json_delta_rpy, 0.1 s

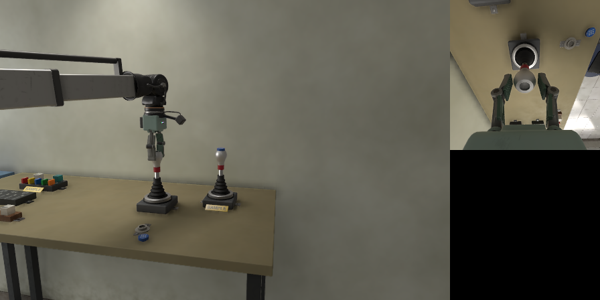R 884 -160 186, 0 0 -100, -99 -13 0, 49. Camera 108 -690 368, 92 34 -18, 35 -94 1

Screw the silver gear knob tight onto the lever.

{"arm": {"rotation": {"roll": 0.0, "pitch": 0.0, "yaw": 12.0}}}
